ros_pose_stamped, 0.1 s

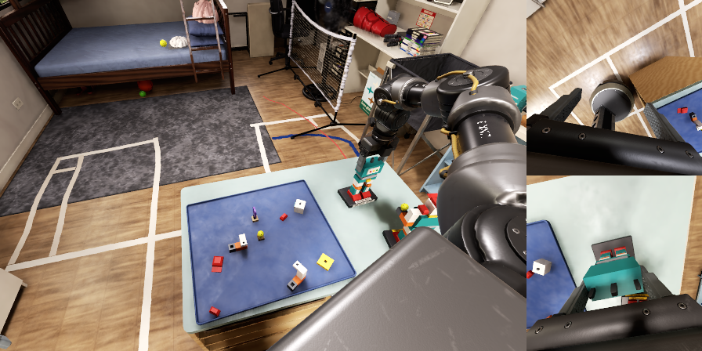R 431 -718 176, 0 0 -100, -27 -96 0, 80. L 399 320 299, 0 -1 -100, 48 -88 1, 110. Base. Camera 117 -45 778, 58 -39 -72, -56 -83 0
right_pose: {position: {x: 0.4314, y: -0.7179, z: 0.1759}, orientation: {x: -0.991, y: 0.137, z: 0.002, w: 0.001}}
right_gripper: {position: 0.0796}
left_pose: {position: {x: 0.3989, y: 0.3200, z: 0.2993}, orientation: {x: 0.969, y: 0.245, z: -0.001, w: 0.004}}
left_gripper: {position: 0.1100}
base: {forward: 0.0000, left: 0.0000, turn_left: 0.000}

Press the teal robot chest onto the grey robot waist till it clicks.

right_pose: {position: {x: 0.4315, y: -0.7180, z: 0.1687}, orientation: {x: -0.991, y: 0.137, z: 0.002, w: 0.001}}
right_gripper: {position: 0.0697}
left_pose: {position: {x: 0.3991, y: 0.3201, z: 0.2992}, orientation: {x: 0.969, y: 0.245, z: -0.001, w: 0.003}}
